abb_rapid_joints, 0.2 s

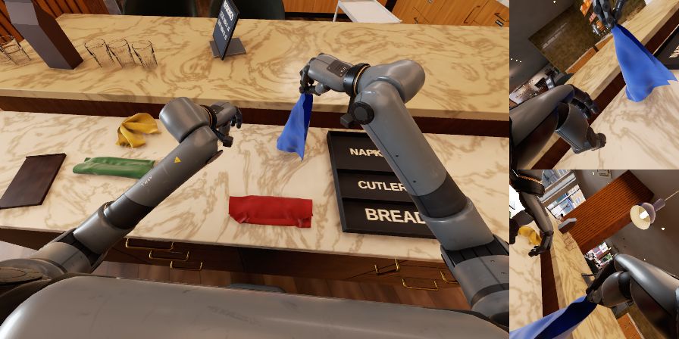R joints 25 40 -20 122 47 -51 -9, 618 -89 301, 54 24 -81, 45 72 52, 0, tips 14 41 124, 24 48 124, 6 51 126, -13 48 121. L joints 15 35 -30 127 14 -72 33, 553 111 188, 23 -7 -97, -92 30 -24, 40, tips 17 -19 123, 26 -75 125, 6 -75 125, -15 -75 121. Torso joints 808. Base. Head 5 56. Camera 121 6 631, 56 5 -83, 8 -100 0
T_ROB_R: MoveAbsJ [25.0,39.9,-19.5,122.0,46.7,-50.7,-9.5], vmax, fine, tool0;
T_ROB_R: g_MoveTo 0.0;
T_ROB_R: Set_thumb [14.2,40.6,124.1];
T_ROB_R: Set_index [23.5,47.7,124.0];
T_ROB_R: Set_middle [5.6,50.5,125.7];
T_ROB_R: Set_ring [-12.6,47.9,121.3];
T_ROB_L: MoveAbsJ [15.2,35.1,-30.3,127.2,14.4,-71.8,33.0], vmax, fine, tool0;
T_ROB_L: g_MoveTo 39.6;
T_ROB_L: Set_thumb [16.5,-18.8,123.4];
T_ROB_L: Set_index [26.1,-74.8,124.7];
T_ROB_L: Set_middle [5.6,-75.0,124.6];
T_ROB_L: Set_ring [-15.1,-75.3,121.1];
Set_torso [807.8];
Set_base [0.0,0.0,0.0];
Set_head [4.7,55.8];

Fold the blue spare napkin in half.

T_ROB_R: MoveAbsJ [26.3,38.2,-17.8,124.4,42.4,-55.5,-0.5], vmax, fine, tool0;
T_ROB_R: Set_thumb [20.4,71.3,109.8];
T_ROB_R: Set_index [21.9,31.8,116.3];
T_ROB_R: Set_middle [5.6,39.4,119.8];
T_ROB_R: Set_ring [-13.1,47.9,121.3];
T_ROB_L: MoveAbsJ [10.8,36.4,-30.2,129.7,12.8,-66.3,31.3], vmax, fine, tool0;
T_ROB_L: Set_thumb [16.6,-18.6,123.4];
T_ROB_L: Set_index [25.6,-74.9,124.6];
T_ROB_L: Set_middle [5.6,-74.7,124.5];
T_ROB_L: Set_ring [-14.7,-75.4,121.1];
Set_base [0.2,0.0,0.0];
